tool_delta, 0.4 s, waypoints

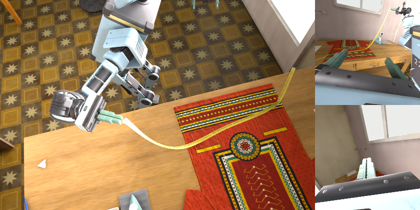R -164 740 345, 94 -10 -32, -32 0 -95, 2. L 196 1030 1123, -9 7 -99, -99 12 9, 110. Camera 1319, -5 88 47, 100 6 0

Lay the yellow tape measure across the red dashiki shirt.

R403537412500478500498
